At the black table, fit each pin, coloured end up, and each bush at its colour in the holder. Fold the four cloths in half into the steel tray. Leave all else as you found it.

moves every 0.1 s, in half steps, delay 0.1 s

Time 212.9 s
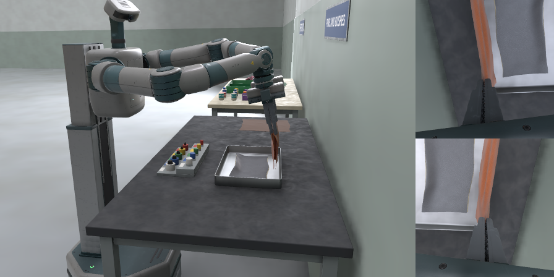C516 R561587573522597496596477484002e469536540 L569587622522598496404522517002e513518700

R498552504499500488500 L494554503497500488500
R486554505499500486500 L484554504497500486500
R475552506497500486500 L473552507497500486500e510514521
R461546508497500486500 L461546510497500486500e508504525
R455540510499498486500 L453542511497500488500
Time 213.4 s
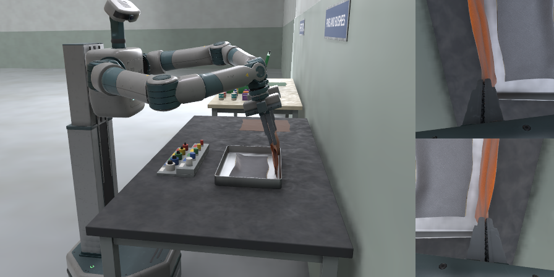C516 R560598573530595495594470484002e465542536 L568598622530595495406531516002e516521705

R449538511499498486500 L449538511497500488500
R449536511499500486500 L449536511497500488500
R449538511499500486500 L449538511499500488500
R451538511499500488500 L451538511499500488500
R451540511497500488500 L451540511499500488500
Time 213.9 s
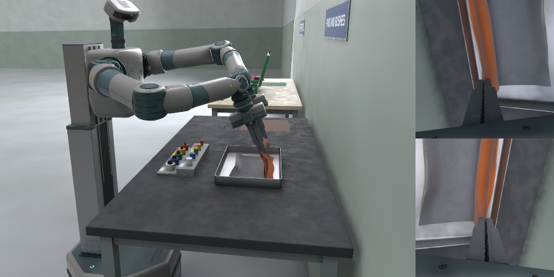C516 R551606575539592493591460484002e455548530 L559606624539592493409539516002e517521710

R451540511497500488500 L451540511497500486500
R451538511497500486500 L451540511497500486500
R451538511499500486500e458520480 L449540511497500486500e499512492
R451538511499498486500 L449538511499500486500
R449538511499498486500 L449536511499500488500
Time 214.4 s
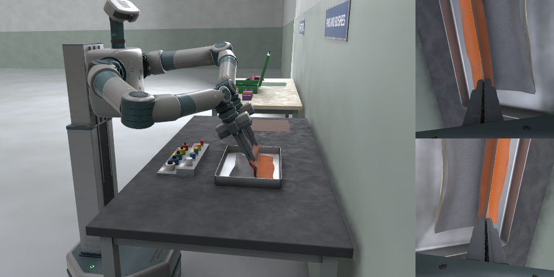C516 R541614576547588492587452485002e447553525 L550614626547588492413548515002e517523710

R453534511499500488500 L453534511499500488500
R457530510497500490500 L457530510499500490500
R465522509497500490500 L463524510499500490500
R469518507 L469518507497500492500
R476512504499500494500 L476514506
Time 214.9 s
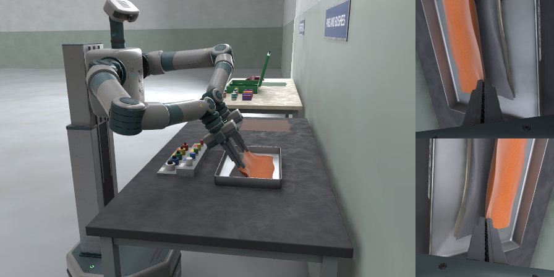C516 R532621578554584491582445486002e439557522 L541621627554584491418555514002e517526708

R482508504500500496500 L482510504500500496500
R490504503 L490504503
L494500503500500498500
hold
hold
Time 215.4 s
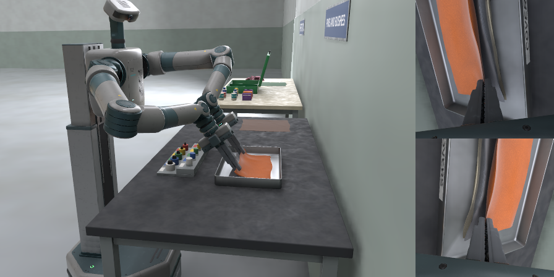C516 R529623578556582491581443486002e436558521 L537623628556582491419557514002e517527707

hold
L498498502
hold
R498496504 L498500504
R499496506
hold
L498498504
hold
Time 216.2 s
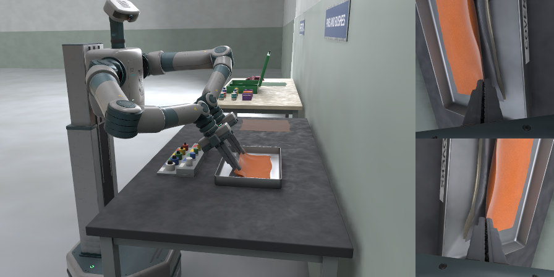C516 R529623579556582490581443486002e437558521 L537624628556582490419557514002e517527707

hold
R498498502500500498516 L498496502500498500516
L498494502
R496498502 L496494502
R492496503 L492494503
R486496503 L486494505
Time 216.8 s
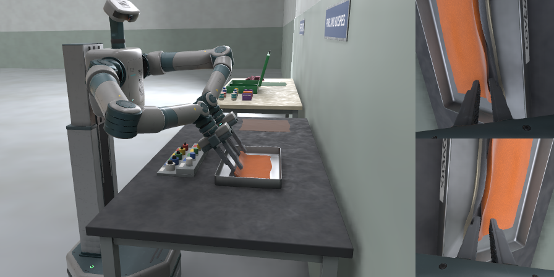C516 R529623579557582491581442486018e436559521 L537623628556582491419557513018e517527707

R480494504 L480494506
R474490504 L475492506
R473486507 L473486507e498488496
R473472507 L473474507e498478500
R475460506 L475460506e496470498
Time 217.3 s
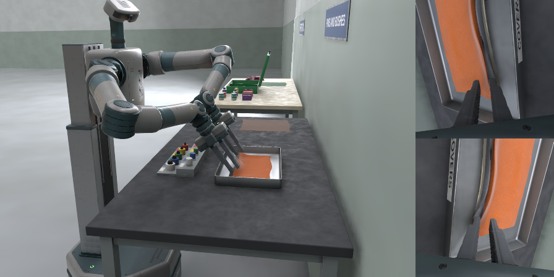C516 R526622579557582491580442486018e434558520 L534622629556582491419557513018e517526707

R478444506 L478444506e497460506
R482438506 L482436506e497458510
R488450505 L488450503e497468506
R492468503 Le498482504
R496486502
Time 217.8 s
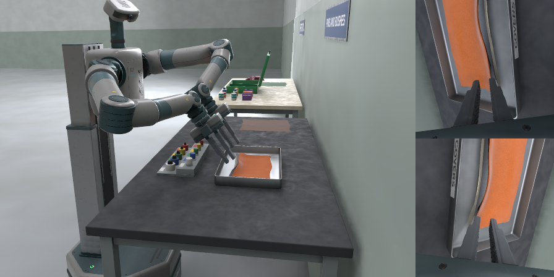C516 R522613580557582491580442486018e433554519 L530613629557582491419557513018e516519708

hold
hold
L498496502
hold
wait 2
L498496502
